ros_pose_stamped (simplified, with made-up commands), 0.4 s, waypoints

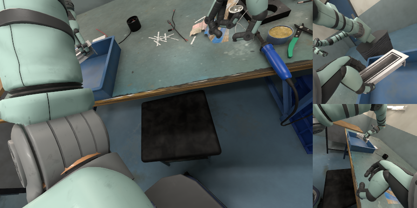R 474 171 165, -36 -4 -93, -5 100 -2, 10, tips 14 24 91, 14 56 91, 5 36 62. L 302 589 133, -25 -2 -97, 13 99 -6, 32, tips 12 -16 104, 17 -61 105, 4 -61 105. Camera 258 64 357, 17 54 -83, 67 -68 -30
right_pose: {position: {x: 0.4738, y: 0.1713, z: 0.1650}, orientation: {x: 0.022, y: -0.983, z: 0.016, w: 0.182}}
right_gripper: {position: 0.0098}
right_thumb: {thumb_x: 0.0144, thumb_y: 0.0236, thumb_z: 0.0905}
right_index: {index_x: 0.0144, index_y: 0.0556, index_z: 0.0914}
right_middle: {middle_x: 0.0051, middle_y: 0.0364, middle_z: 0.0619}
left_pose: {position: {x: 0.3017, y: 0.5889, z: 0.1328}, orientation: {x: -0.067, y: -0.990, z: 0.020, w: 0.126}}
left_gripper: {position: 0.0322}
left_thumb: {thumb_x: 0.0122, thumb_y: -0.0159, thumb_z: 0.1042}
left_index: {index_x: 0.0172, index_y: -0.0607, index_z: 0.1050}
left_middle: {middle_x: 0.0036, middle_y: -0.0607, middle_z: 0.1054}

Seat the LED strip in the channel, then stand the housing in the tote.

right_pose: {position: {x: 0.4739, y: 0.1708, z: 0.1651}, orientation: {x: 0.021, y: -0.983, z: 0.016, w: 0.181}}
right_gripper: {position: 0.0097}
right_thumb: {thumb_x: 0.0150, thumb_y: 0.0231, thumb_z: 0.0902}
right_index: {index_x: 0.0151, index_y: 0.0556, index_z: 0.0912}
right_middle: {middle_x: 0.0050, middle_y: 0.0365, middle_z: 0.0616}
left_pose: {position: {x: 0.2747, y: 0.6215, z: 0.1188}, orientation: {x: -0.077, y: -0.988, z: 0.016, w: 0.131}}
left_gripper: {position: 0.0178}
left_thumb: {thumb_x: 0.0136, thumb_y: -0.0348, thumb_z: 0.1003}
left_index: {index_x: 0.0180, index_y: -0.0490, index_z: 0.1019}
left_middle: {middle_x: 0.0038, middle_y: -0.0535, middle_z: 0.1033}
